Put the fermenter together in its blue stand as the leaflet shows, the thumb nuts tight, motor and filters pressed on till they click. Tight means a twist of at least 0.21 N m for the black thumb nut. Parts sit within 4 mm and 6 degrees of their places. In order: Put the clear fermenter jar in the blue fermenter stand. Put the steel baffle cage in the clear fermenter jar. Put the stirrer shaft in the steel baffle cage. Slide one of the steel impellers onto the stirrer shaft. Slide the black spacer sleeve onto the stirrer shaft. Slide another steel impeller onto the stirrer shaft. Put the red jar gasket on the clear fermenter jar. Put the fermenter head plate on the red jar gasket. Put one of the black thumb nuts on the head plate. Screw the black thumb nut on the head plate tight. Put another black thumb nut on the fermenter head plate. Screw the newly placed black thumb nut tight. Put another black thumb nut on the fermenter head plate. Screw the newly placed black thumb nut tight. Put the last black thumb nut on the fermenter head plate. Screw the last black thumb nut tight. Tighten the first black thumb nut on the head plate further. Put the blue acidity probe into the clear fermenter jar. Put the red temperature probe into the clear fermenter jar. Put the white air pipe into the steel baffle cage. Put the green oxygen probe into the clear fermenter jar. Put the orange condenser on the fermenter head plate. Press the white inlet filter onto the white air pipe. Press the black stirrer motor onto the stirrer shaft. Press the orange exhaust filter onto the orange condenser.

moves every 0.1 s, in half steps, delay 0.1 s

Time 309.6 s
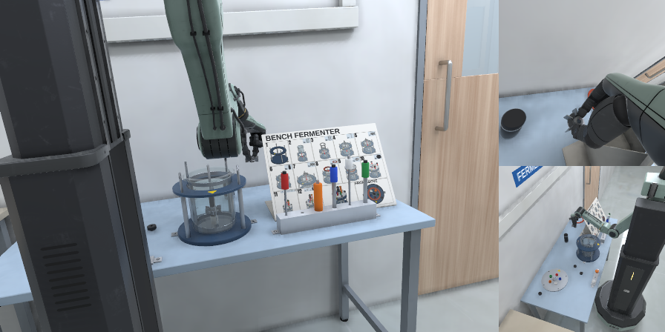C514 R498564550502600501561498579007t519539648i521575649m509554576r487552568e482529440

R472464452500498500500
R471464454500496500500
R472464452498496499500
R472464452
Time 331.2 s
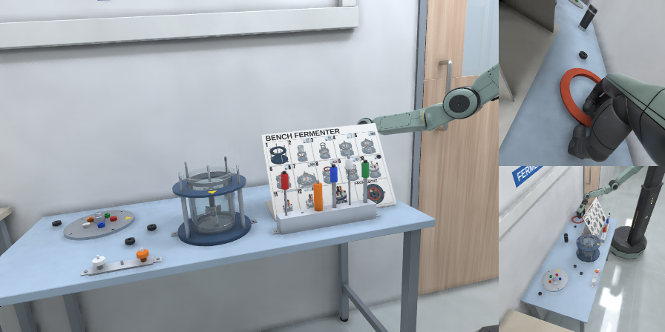C514 R587611581500600500402500519018t522530628i523581629m508552589r487548580e675529521

R503506499500500500500i499501502
Ri499501502
Rt500502500i500499501
Rt500505500i500496501
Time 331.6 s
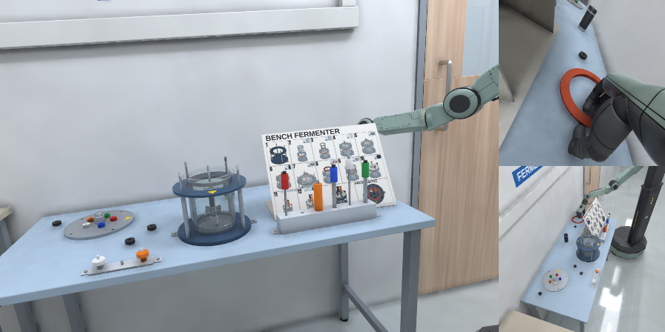C514 R587611581499600500402499519017t522530628i523581630m508552589r487548580e675529521

hold
Ri500496501
Rt500502500i500496501
Rt500502500i500496501
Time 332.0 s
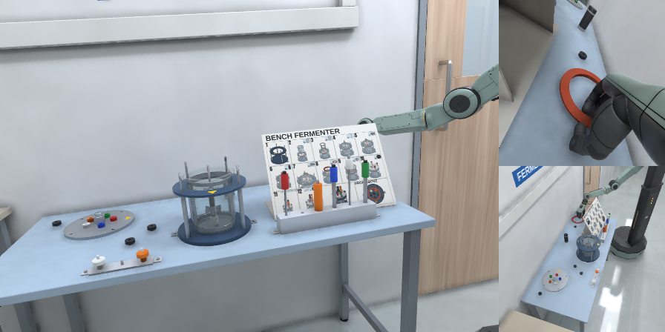C514 R587611581499600500402499519010t522535628i524577630m508552589r487548580e675529521

Rt500502500i500496501
Rt500498500i500496501
Ri500496501
Rt500501500i500500501
Rt500506498i500497498m500500498r500501498
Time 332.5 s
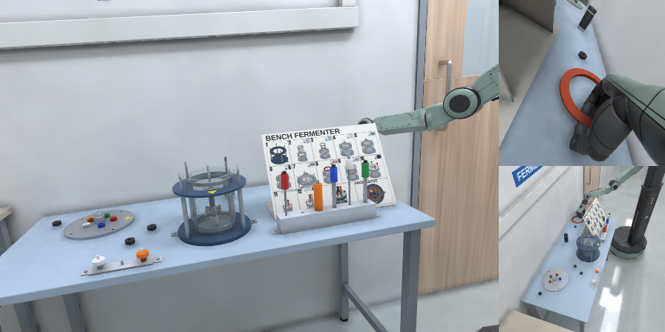C514 R586611581499600500402499519008t522534628i524571630m508552589r487548580e675529521

Rt501510497i501494497m500500496r500500496
Rt501510496i502492496
Rt501510496i502491496m500500496r500500496
Rm500500496r500500497
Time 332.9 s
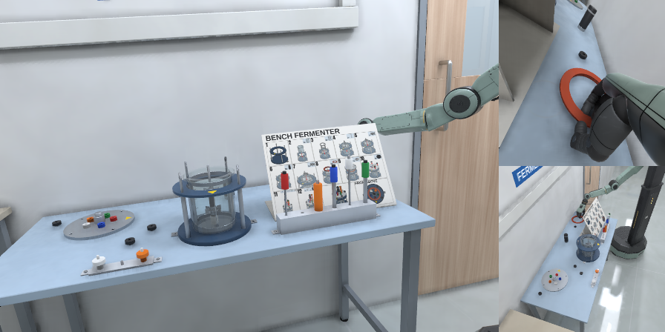C514 R587611581499600500402499519005t522537628i524571629m508552586r487548576e675529521

Rm500500496r500500497
Ri501491497m500500496r500501497
hold
Rm500500496r500501497
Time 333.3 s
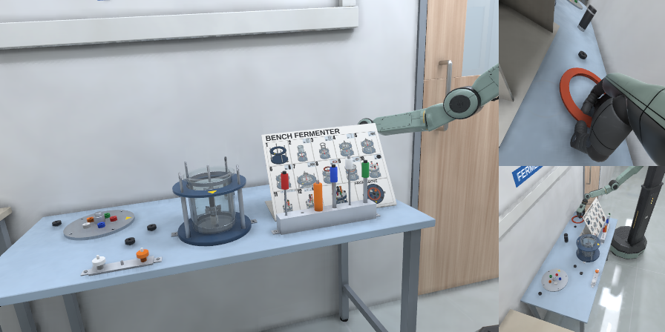C514 R587611581499600500402499519004t523538628i525571629m508552581r487549572e675530521

hold
R503500499m500501497r500501497
R503486499
R504468498
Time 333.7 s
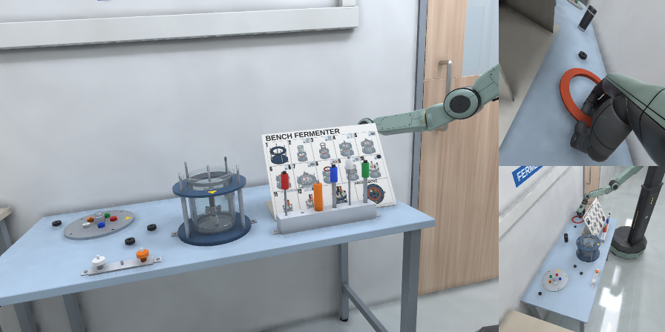C514 R587611581499600500402499519005t523538628i524571630m508553577r487550569e675530521

R511446497i502490495m500501499r500501499
R524438495500502500500
R544448495500504500500
R561464491498504499500
